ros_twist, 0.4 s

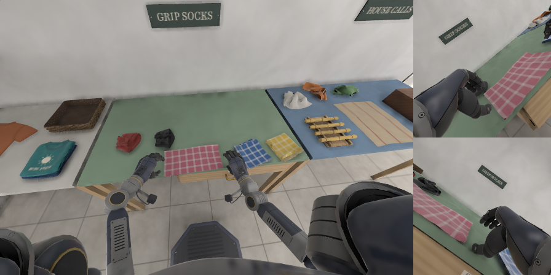R 439 -157 842, 71 17 -69, 67 14 73, 54, tips 15 13 124, 21 81 126, 4 81 125, -13 81 122, -28 83 109. L 431 177 884, 47 -23 -85, -80 30 -52, 44, tips 15 -17 125, 21 -76 125, 4 -76 125, -12 -77 122, -28 -79 109. Base. Camera 106 -9 1491, 61 -7 -79, -12 -99 0

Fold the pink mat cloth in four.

right_twist: {linear: {x: -0.045, y: 0.014, z: -0.001}, angular: {x: -0.05, y: 0.09, z: 0.05}}
right_gripper: {position: 0.054}
right_thumb: {thumb_x: 0.000, thumb_y: 0.000, thumb_z: 0.000}
right_index: {index_x: 0.000, index_y: 0.000, index_z: 0.000}
right_middle: {middle_x: 0.000, middle_y: 0.000, middle_z: 0.000}
right_ring: {ring_x: 0.000, ring_y: 0.000, ring_z: 0.000}
right_little: {little_x: 0.000, little_y: 0.000, little_z: 0.000}
left_twist: {linear: {x: 0.059, y: -0.071, z: 0.035}, angular: {x: 0.20, y: 0.21, z: -0.49}}
left_gripper: {position: 0.044}
left_thumb: {thumb_x: 0.000, thumb_y: 0.000, thumb_z: 0.000}
left_index: {index_x: 0.000, index_y: 0.000, index_z: 0.000}
left_middle: {middle_x: 0.000, middle_y: 0.000, middle_z: 0.000}
left_ring: {ring_x: 0.000, ring_y: 0.000, ring_z: 0.000}
left_little: {little_x: 0.000, little_y: 0.000, little_z: 0.000}
cmd_vel: {linear: {x: 0.000, y: 0.000}, angular: {z: 0.000}}
